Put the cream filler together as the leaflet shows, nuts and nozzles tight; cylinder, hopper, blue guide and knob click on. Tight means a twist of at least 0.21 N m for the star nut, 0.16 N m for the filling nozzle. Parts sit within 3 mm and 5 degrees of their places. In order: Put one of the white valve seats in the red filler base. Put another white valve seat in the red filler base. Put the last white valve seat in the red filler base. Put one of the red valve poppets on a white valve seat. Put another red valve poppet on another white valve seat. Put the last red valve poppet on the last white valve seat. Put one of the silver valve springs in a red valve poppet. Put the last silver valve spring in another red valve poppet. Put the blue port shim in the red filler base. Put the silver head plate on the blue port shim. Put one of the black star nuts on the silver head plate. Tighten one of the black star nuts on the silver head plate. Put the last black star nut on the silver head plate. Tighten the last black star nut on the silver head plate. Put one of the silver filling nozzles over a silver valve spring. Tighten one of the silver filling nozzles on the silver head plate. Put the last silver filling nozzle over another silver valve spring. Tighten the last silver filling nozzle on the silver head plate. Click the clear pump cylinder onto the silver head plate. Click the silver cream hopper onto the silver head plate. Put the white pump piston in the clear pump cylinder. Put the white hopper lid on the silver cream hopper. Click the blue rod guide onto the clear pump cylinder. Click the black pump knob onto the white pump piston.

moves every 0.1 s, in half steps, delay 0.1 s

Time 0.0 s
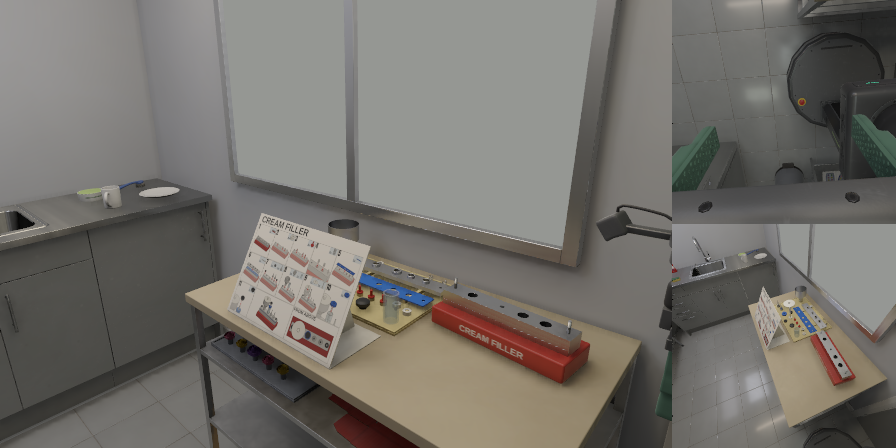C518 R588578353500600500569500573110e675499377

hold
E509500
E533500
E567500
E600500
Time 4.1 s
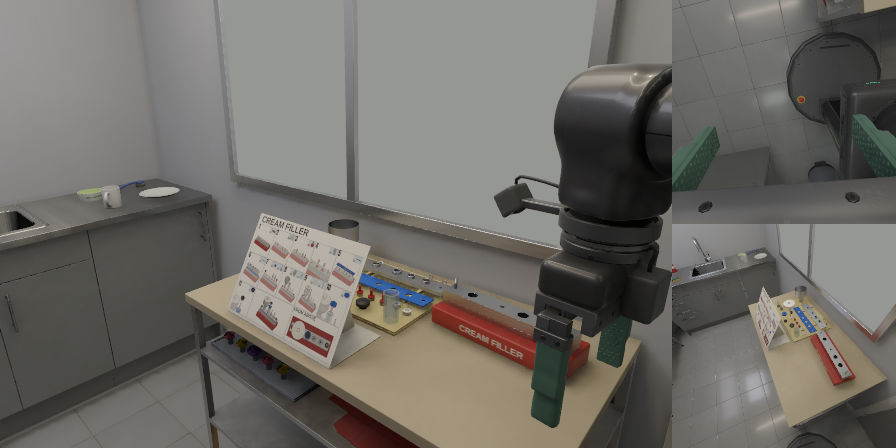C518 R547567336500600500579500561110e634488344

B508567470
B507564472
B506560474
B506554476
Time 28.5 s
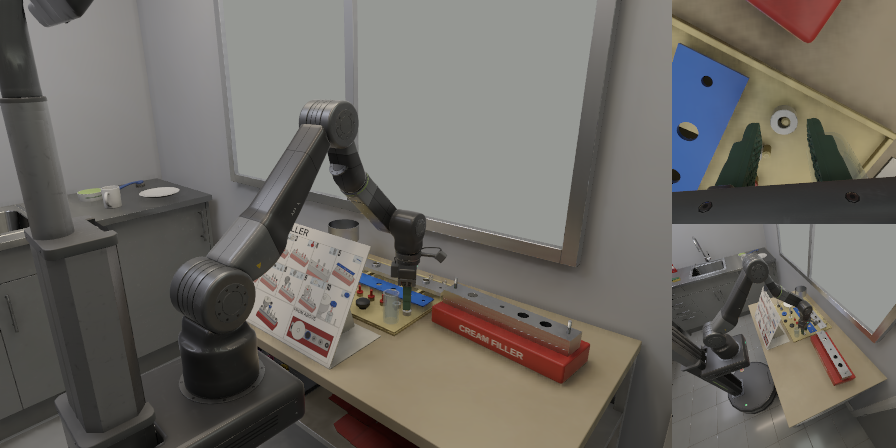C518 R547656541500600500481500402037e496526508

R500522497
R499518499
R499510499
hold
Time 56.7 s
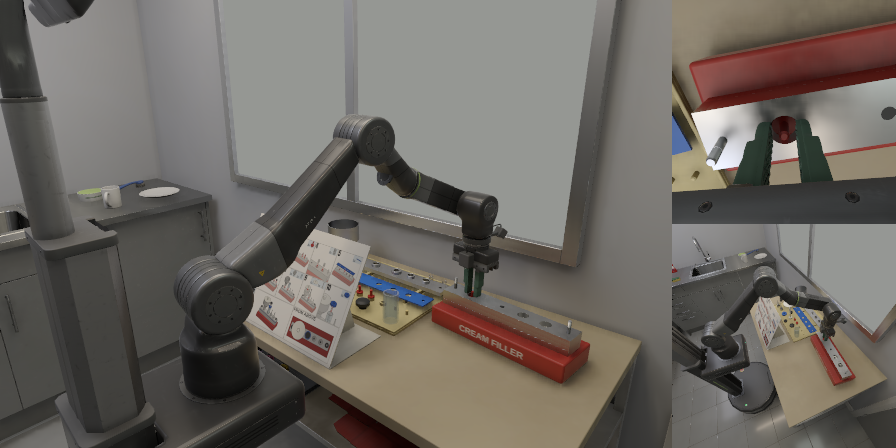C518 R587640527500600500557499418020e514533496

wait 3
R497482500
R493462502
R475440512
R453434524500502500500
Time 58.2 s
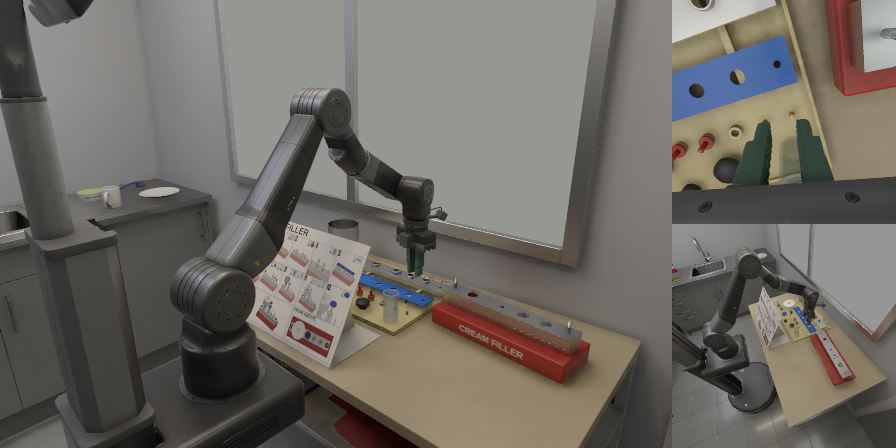C518 R547635550501600500554499416020e489519505

R404522552501502501500
R405526550
R419542542500502500500
R439556533500502500500
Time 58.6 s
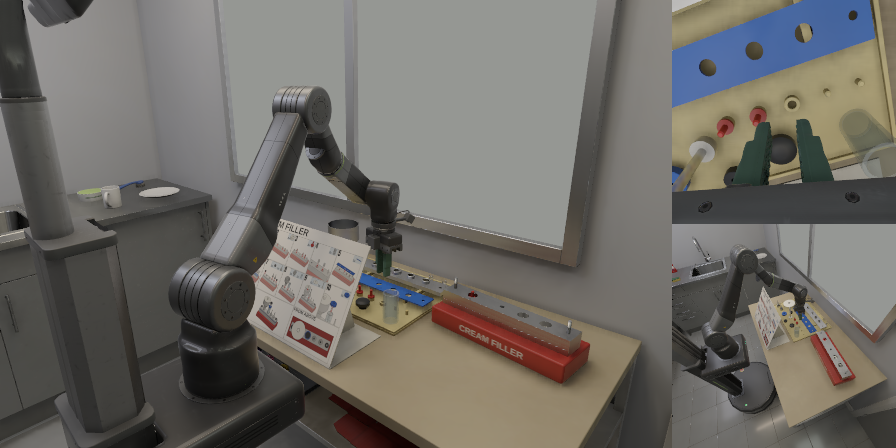C518 R527642560501600500553499415020e480519512

R465554516
R486538506
R497518500
hold
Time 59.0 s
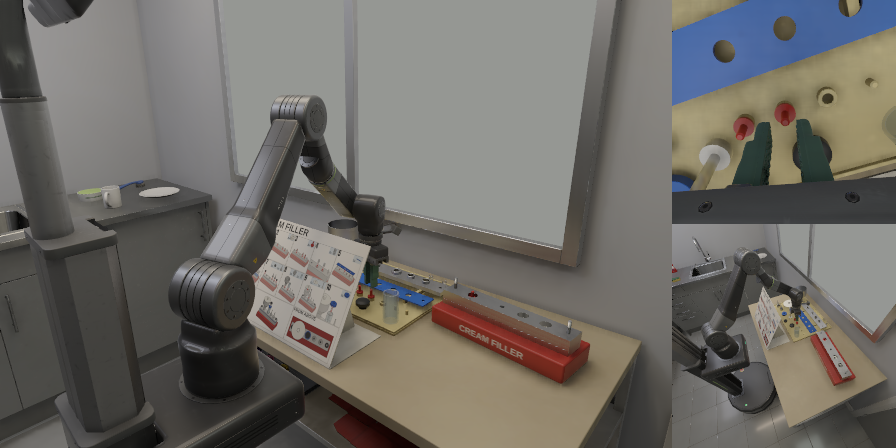C518 R523651563500600500553500415020e479524517

hold
R500498497
hold
hold
R501498496
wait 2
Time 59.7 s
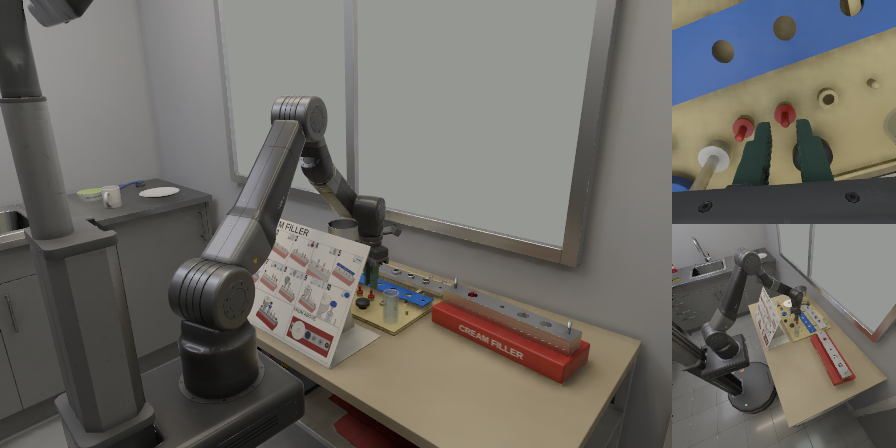C518 R523651563500600500553500415020e480524517

hold
R500510497
R500522497
R500526500
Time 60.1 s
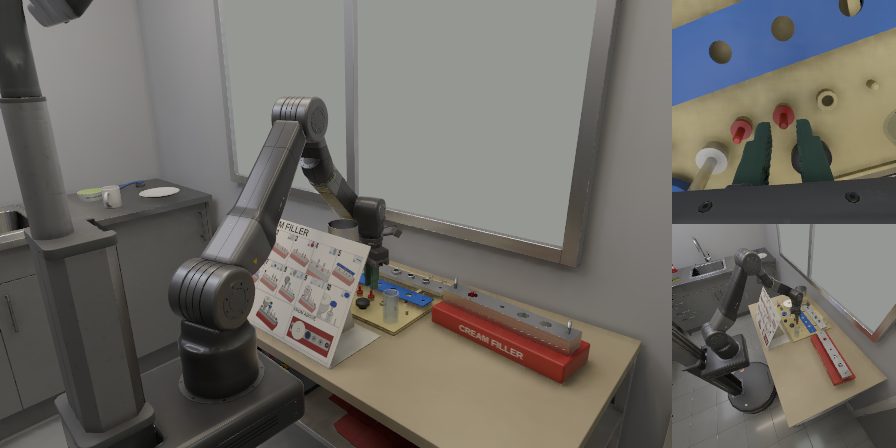C518 R523653563500600500553500415020e480525518

R500520500
R500512497
hold
hold
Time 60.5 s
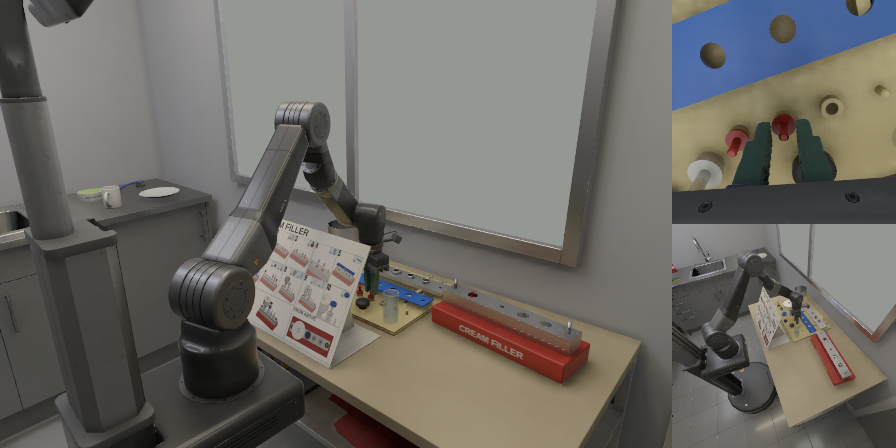C518 R523656563500600500553500415020e481527519

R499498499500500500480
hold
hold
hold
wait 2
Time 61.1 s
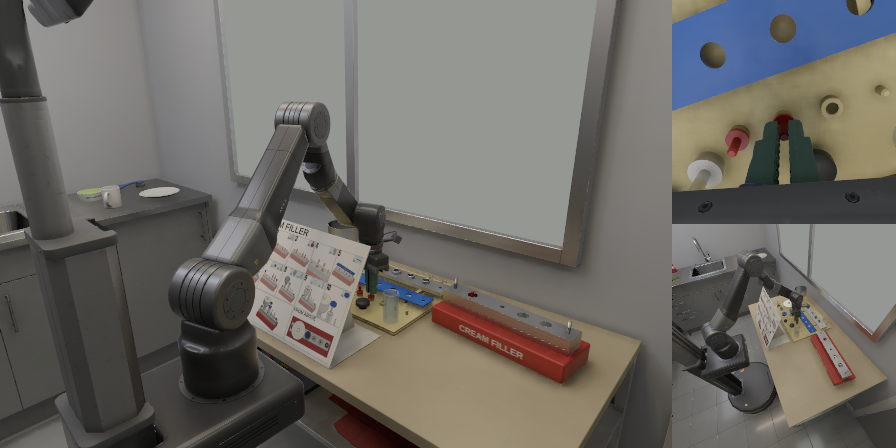C518 R523656563500600500553500415007e481527520

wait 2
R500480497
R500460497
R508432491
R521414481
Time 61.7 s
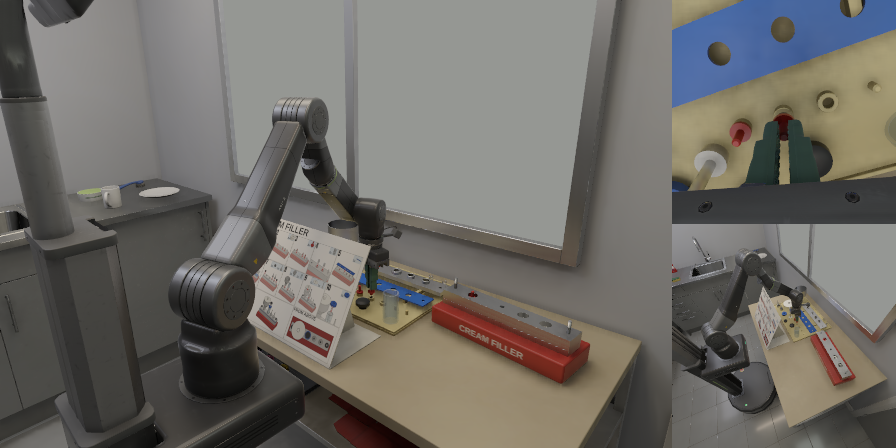C518 R524648562501600500553500415007e479522516

R544418465
R567438450
R583464438
R587480434500502500500
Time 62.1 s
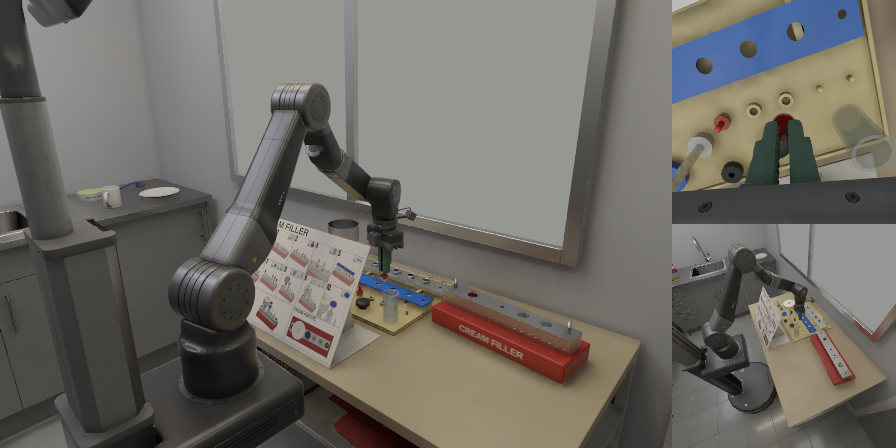C518 R537635553500600500553500415007e484516506

R589488433
R589490433
R589490433
R590490434
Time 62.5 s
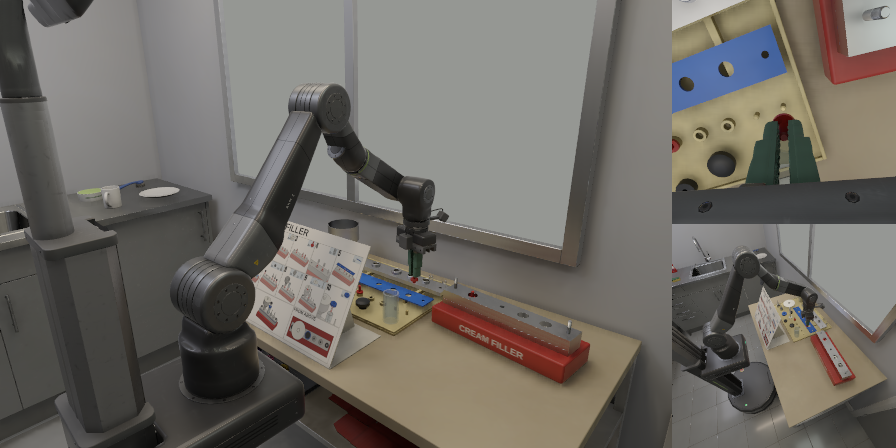C518 R556633539500600500552500415007e494517499

R589490433
R589490433499502499500
R589488433
R589488433
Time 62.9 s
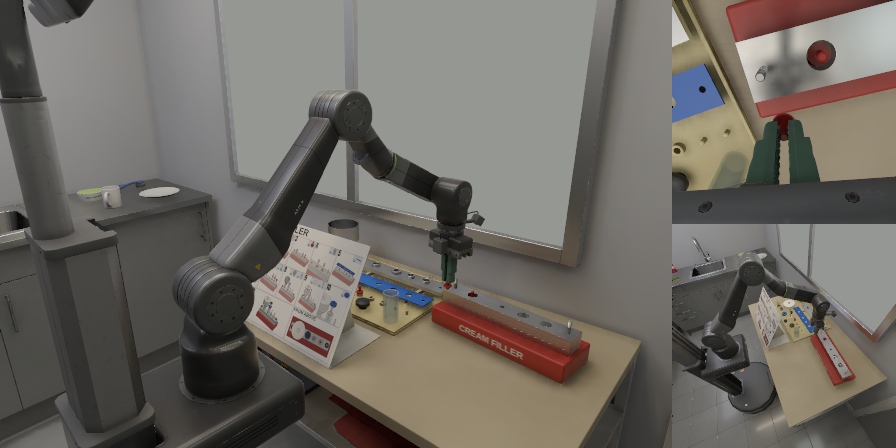C518 R576631525500600500551500414007e505521493

R587490434
R589490436
R587490434500502500500
R587492434
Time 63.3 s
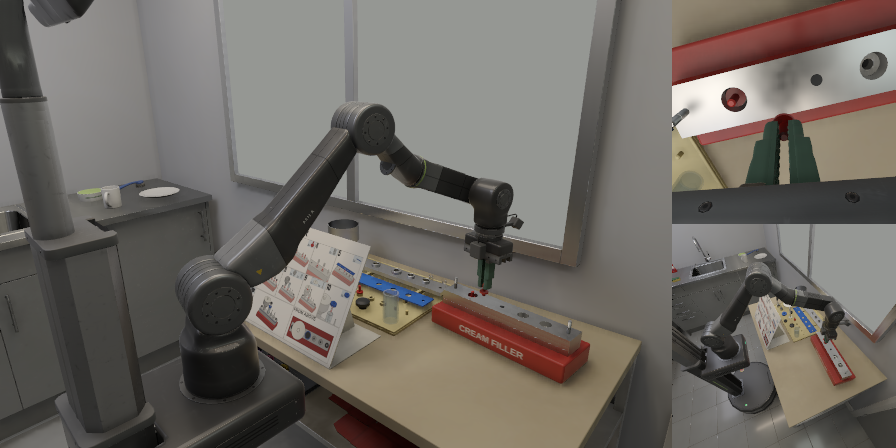C518 R595629511500600500551500414007e516528486

R582500440
R569510447
R542520468
R515524487
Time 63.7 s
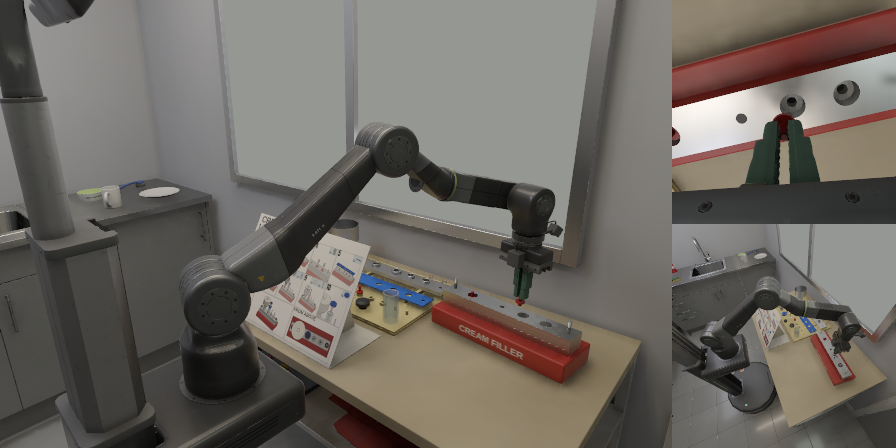C518 R610631500499600500551500414007e525538482

R500516500
hold
hold
hold
hold
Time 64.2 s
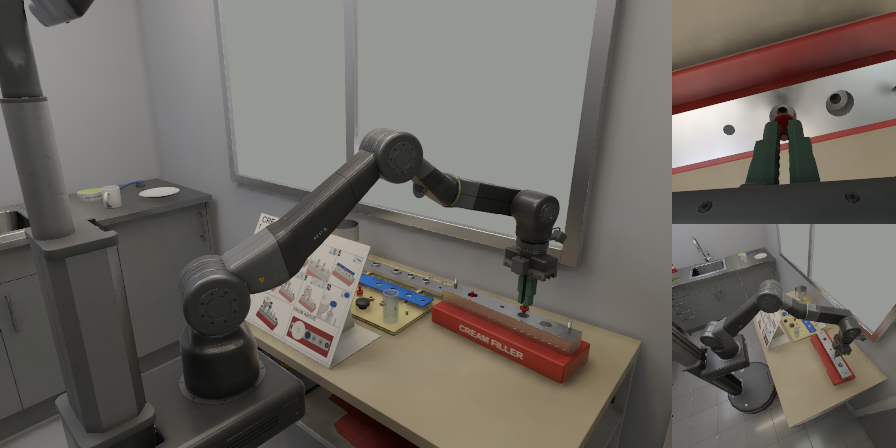C518 R610633500500600500551500414007e526539482

R496498502
R494498503
hold
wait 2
R496504499
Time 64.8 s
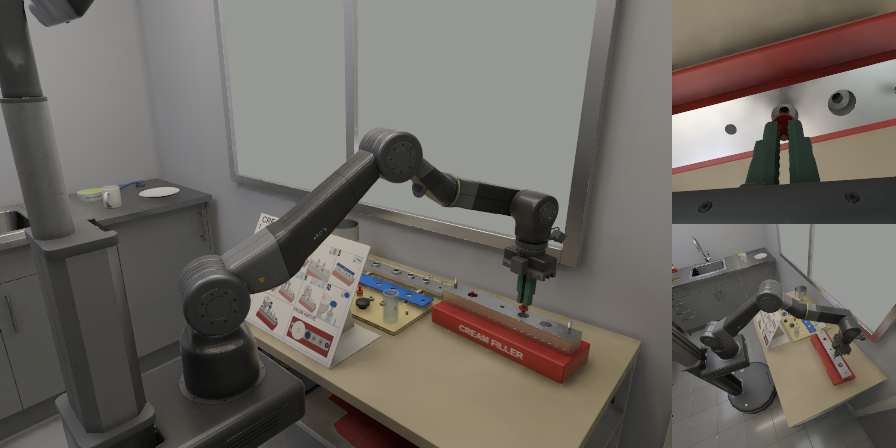C518 R610633500500600500551500414007e526539482

R496510499
R496512499
R497512500
R497518500
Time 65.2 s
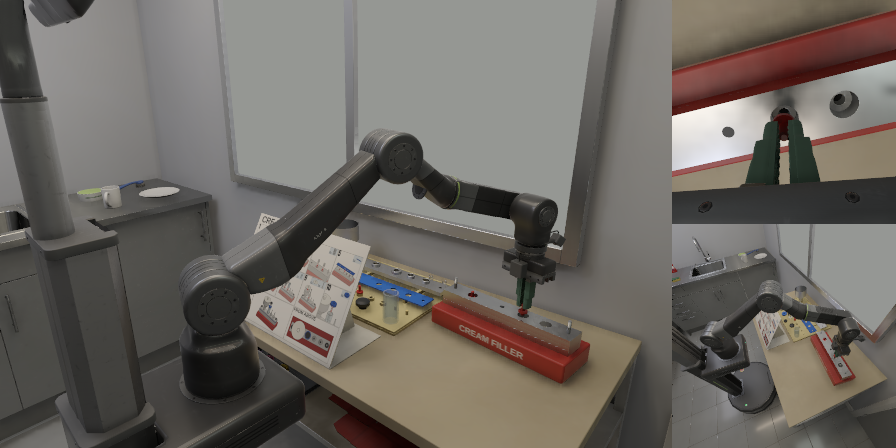C518 R610636500500600500551500414007e526539482

R497524500
R497520500
R497512500500500500513
hold
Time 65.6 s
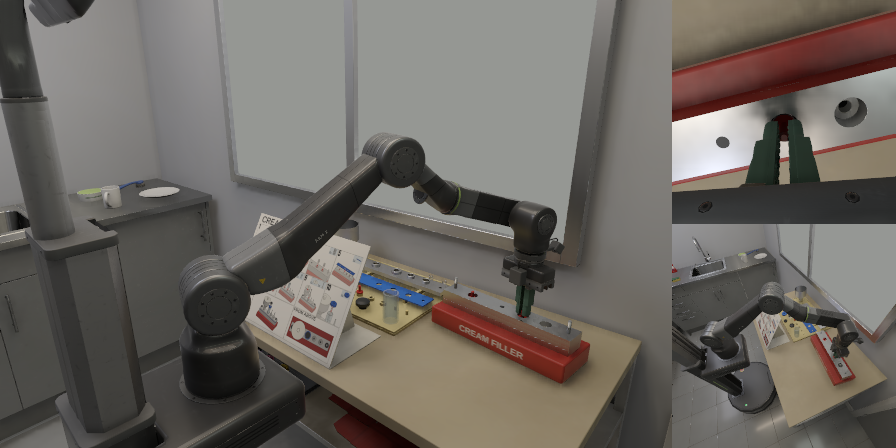C518 R610640500500600500551500414007e528542483

hold
hold
hold
hold
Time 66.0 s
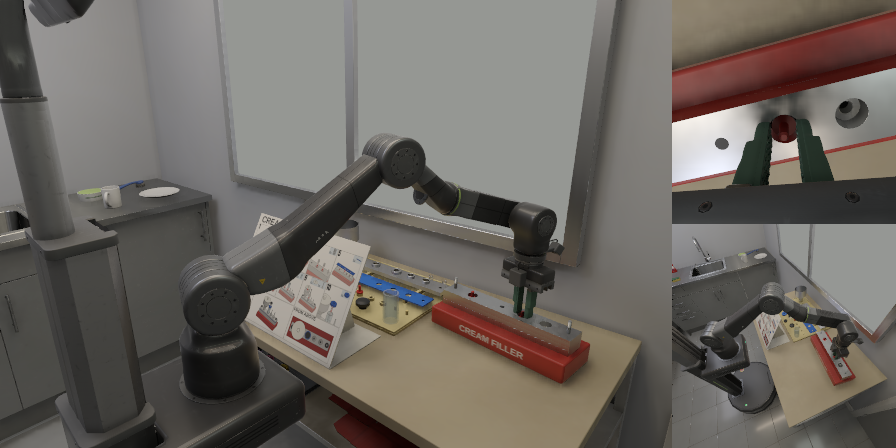C518 R610641500500600500551500414020e528542483

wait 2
R497482500
R493464504
R474454519501502499500
R449458537500504500500
R426476551499506499500
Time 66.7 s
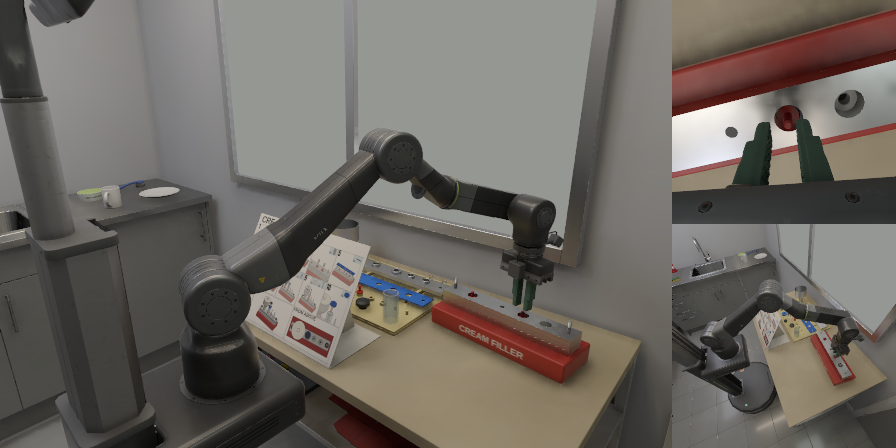C518 R606634502500600500550500413020e522535484

R415496560500508500500
R411506564500508500500
R412508563500508500500
R411508564500508500500
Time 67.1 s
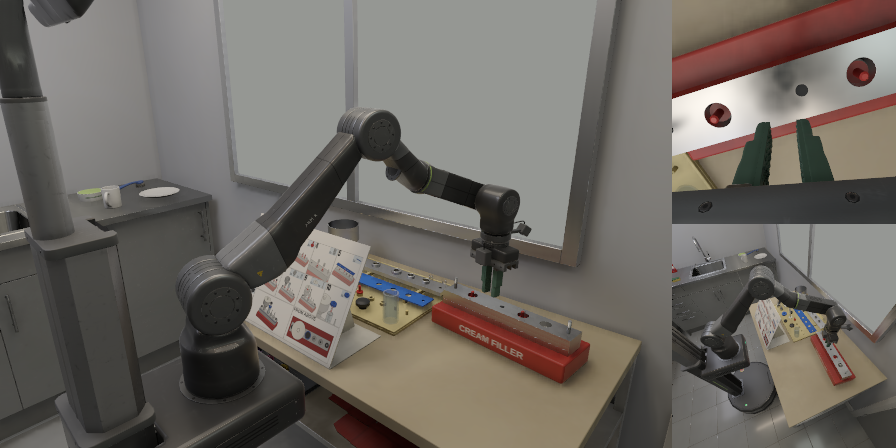C518 R589633515501600500545500411020e512526490

R411506564500508500500
R412506563500506500500
R411506562501506501500
R412508563501508501500
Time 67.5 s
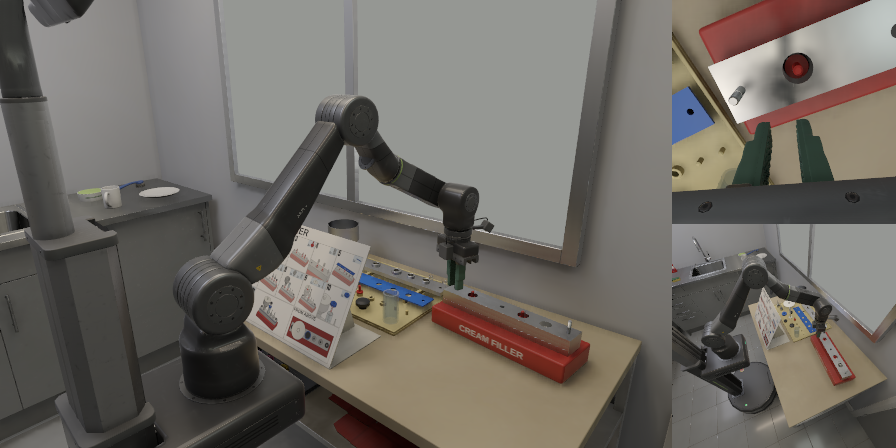C518 R570635529501600500540499408020e501521497

R412508563500508500500
R412508563500508500500
R412506563501508501500
R412506563501506501500
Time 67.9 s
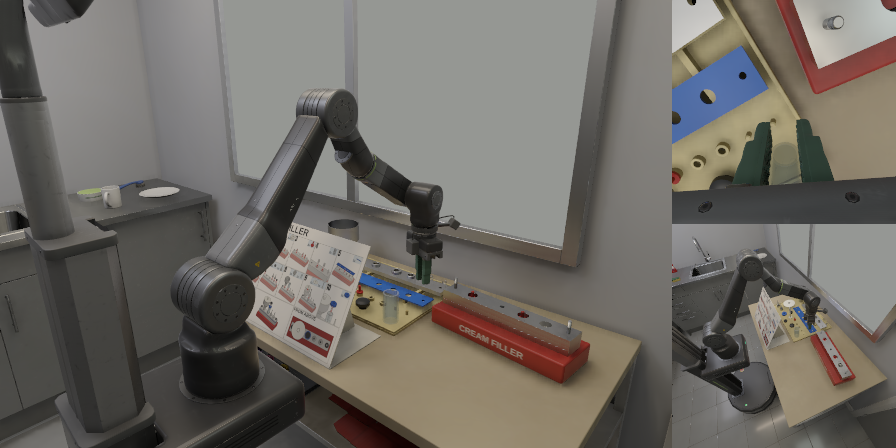C518 R552637543501600500534499406020e491519503

R412508563500506500500
R412508563500508500500
R412508560501508501500
R414508562501506501500
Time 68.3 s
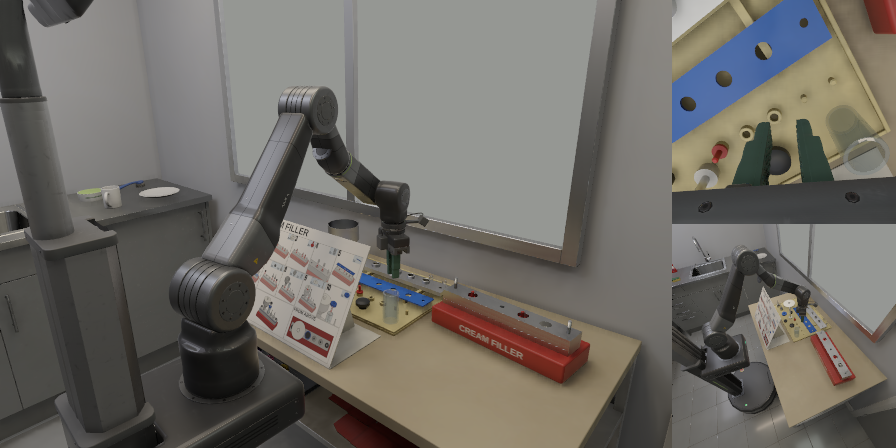C518 R533639557501600500529499404020e481518510

R415512560500506500500
R429532551500506500500
R447550538501506501500
R471548519
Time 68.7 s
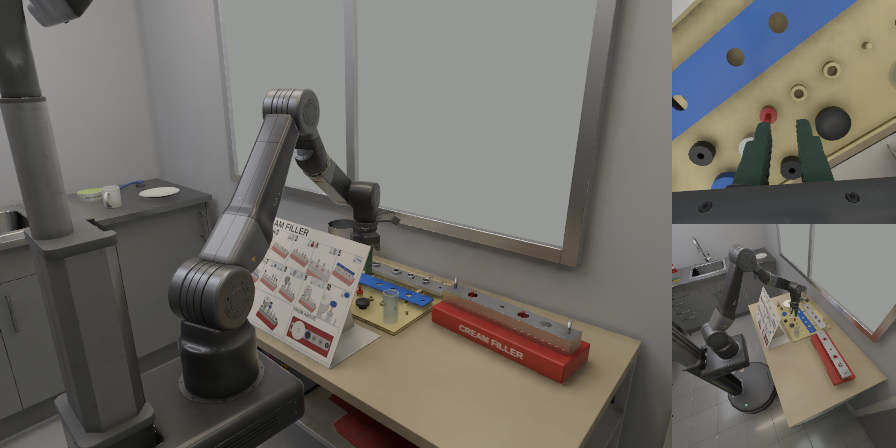C518 R517644569501600499525499403020e474522518

R489534506
R499516499
R500504497
hold
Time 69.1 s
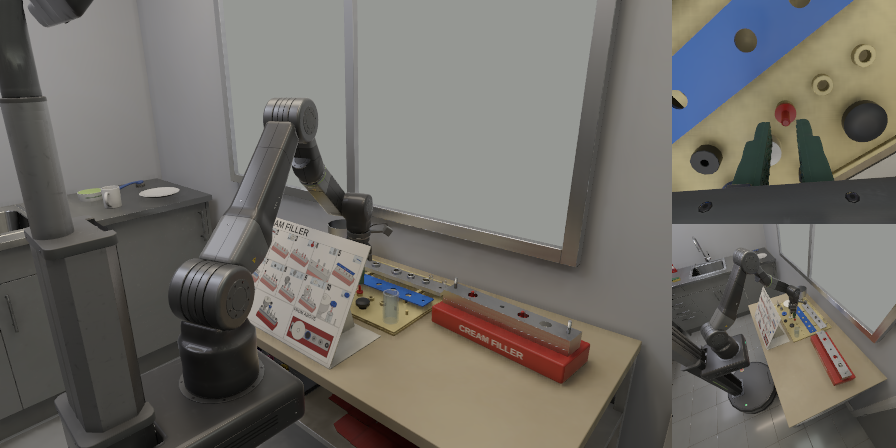C518 R515651571500600500524500403020e474525521

R500498497
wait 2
R501498496
hold
R501498496
